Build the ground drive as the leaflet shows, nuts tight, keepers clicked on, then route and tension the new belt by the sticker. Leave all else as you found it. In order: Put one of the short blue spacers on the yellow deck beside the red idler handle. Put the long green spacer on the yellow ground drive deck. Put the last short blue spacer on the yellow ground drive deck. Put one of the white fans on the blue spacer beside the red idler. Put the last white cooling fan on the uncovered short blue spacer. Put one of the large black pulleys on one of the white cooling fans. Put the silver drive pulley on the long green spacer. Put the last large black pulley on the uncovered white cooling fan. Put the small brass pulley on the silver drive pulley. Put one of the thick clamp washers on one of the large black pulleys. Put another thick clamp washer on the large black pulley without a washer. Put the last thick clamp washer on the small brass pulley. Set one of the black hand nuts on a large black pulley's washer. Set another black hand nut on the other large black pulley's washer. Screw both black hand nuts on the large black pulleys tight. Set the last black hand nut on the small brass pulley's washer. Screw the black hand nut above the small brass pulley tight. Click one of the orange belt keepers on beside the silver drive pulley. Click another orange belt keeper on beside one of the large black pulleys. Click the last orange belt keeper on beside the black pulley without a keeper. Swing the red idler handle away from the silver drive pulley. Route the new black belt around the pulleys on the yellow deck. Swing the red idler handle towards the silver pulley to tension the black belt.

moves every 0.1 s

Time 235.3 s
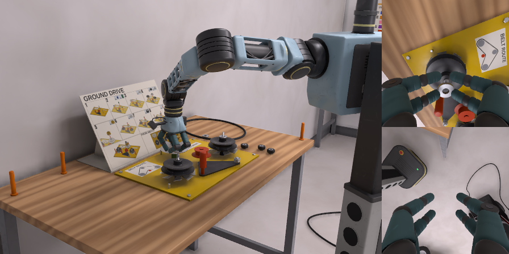C518 R686613670500600500530500595039t519472631i519528631m481528631r481472631e741544619 L485627567501600499446501584011t519514609i519486609m481483610r481518611e512533507

L502507502m500524476r500475476
L502512502
L501515501r500475475
L500516499
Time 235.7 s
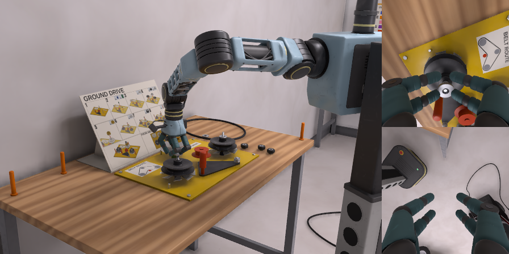C518 R686613670500600500530500595039t519472631i519528631m481528631r481472631e741544619 L485629568501600499446501584011t519514609i519486609m481483610r481518611e511535509

L501515499r500474475
L501510499
hold
hold
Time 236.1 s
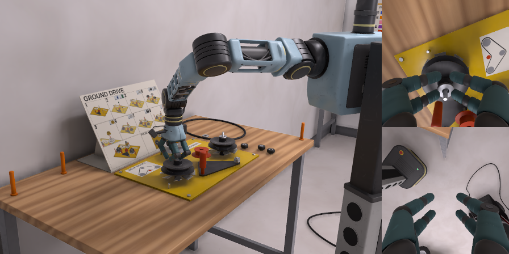C518 R686613670500600500530500595039t519472631i519528631m481528631r481472631e741544619 L485634568501600499446501584011t519514609i519486609m481483610r481518611e511536510

L501502499
L501503499
L501504499
Lm500525476
